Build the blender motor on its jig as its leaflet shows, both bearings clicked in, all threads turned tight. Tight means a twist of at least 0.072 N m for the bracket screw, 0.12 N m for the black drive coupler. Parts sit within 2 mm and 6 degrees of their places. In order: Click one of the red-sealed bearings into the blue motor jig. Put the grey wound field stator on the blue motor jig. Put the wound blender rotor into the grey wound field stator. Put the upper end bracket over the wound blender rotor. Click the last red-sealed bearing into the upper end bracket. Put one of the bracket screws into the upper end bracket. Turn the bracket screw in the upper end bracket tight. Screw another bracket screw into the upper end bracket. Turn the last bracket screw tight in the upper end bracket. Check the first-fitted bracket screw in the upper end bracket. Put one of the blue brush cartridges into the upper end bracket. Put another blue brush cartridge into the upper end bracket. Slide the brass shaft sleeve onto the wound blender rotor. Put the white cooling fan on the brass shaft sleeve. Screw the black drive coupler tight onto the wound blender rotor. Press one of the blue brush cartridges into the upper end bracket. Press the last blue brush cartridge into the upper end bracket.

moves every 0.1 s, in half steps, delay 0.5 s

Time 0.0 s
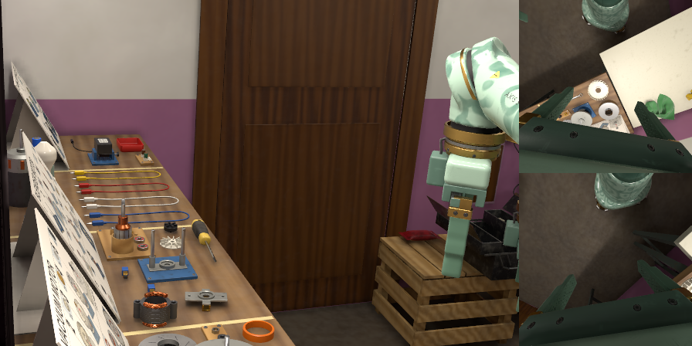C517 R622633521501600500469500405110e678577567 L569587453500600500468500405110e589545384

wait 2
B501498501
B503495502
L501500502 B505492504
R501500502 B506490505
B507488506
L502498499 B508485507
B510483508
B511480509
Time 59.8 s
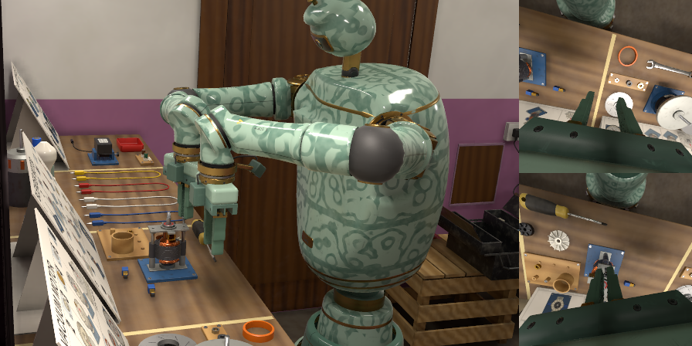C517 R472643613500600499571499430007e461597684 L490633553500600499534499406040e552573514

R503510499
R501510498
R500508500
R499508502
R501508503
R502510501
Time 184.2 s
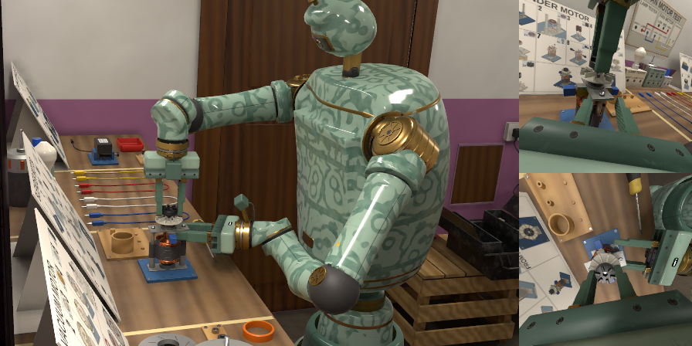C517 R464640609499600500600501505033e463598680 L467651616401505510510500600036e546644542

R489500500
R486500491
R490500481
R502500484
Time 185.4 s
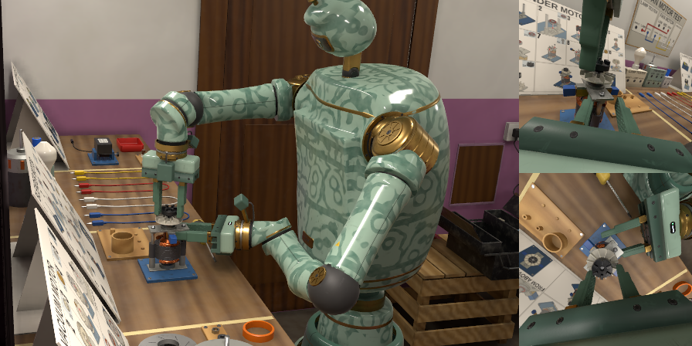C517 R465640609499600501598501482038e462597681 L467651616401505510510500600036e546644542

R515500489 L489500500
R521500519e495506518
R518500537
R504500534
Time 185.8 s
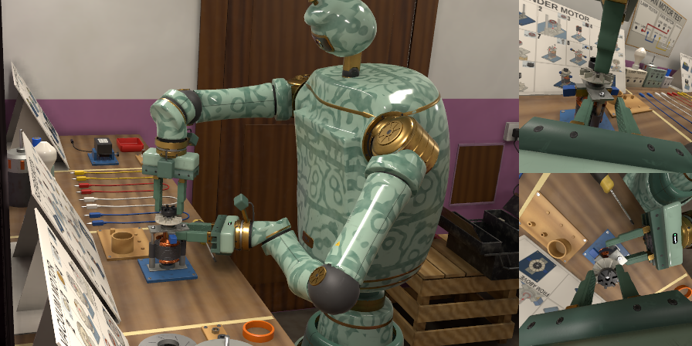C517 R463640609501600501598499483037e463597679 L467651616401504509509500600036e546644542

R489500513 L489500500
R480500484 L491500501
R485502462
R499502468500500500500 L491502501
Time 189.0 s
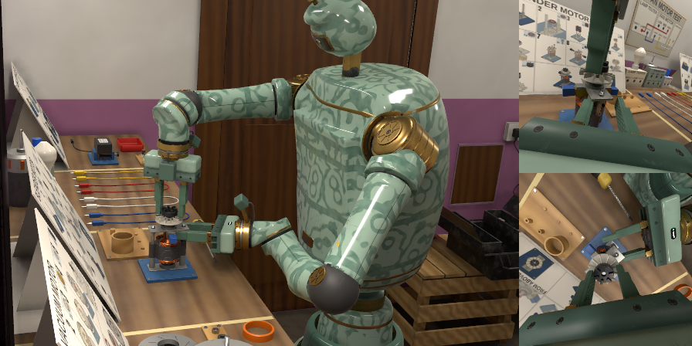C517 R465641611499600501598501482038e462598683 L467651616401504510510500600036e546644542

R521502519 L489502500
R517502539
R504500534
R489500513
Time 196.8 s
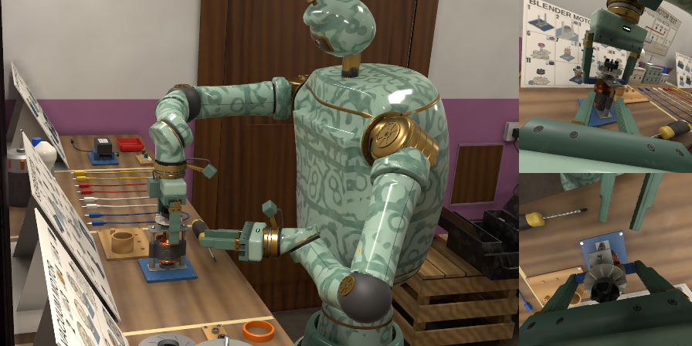C517 R463652610500600500534500406110e462595682 L482651608401505511511500599036e559642533

R502426501
R500418506
R496418516
R494432521
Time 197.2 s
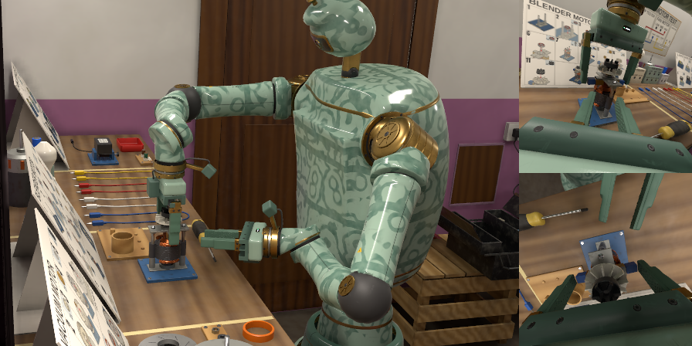C517 R463650610501600500534500406110e462594682 L482651608401505511511500599036e559643533

R493450523
R494472517
R497488507
hold
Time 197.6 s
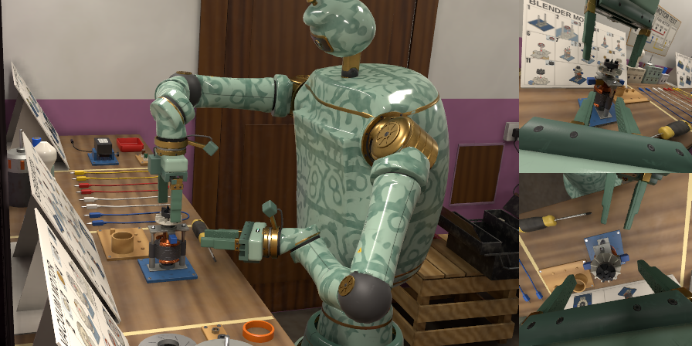C517 R463633611500600500534500406110e461582683 L482651608401505511511500599036e559642533

hold
hold
hold
hold
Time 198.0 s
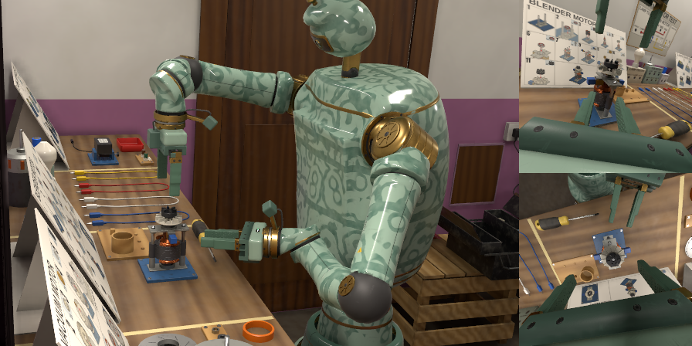C517 R462626614500600500534500406110e461577686 L482651608401505511511500599036e559642533

hold
hold
hold
hold
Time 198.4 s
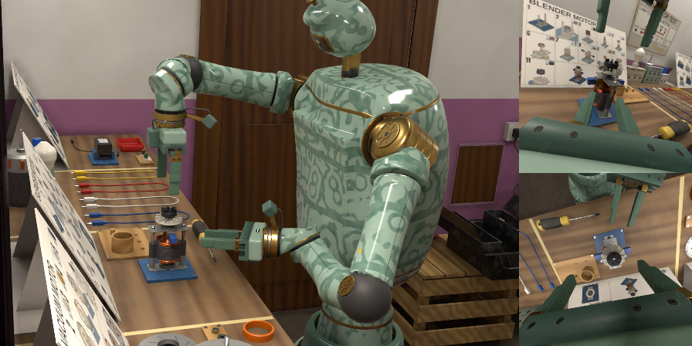C517 R462626614500600500534500406110e461577686 L482651608401505511511500599036e559642533

hold
hold
hold
hold
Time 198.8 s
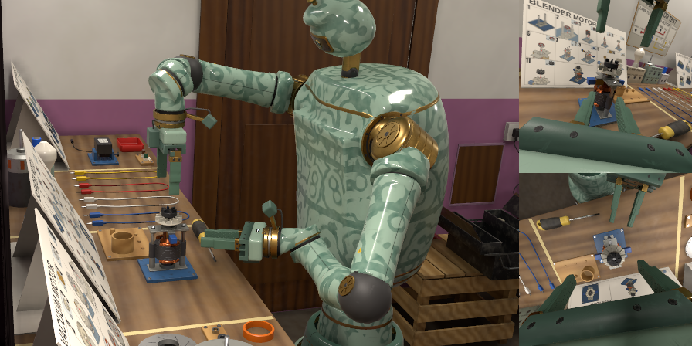C517 R462626614500600500534500406110e461577686 L482651608401505511511500599036e559642533

done
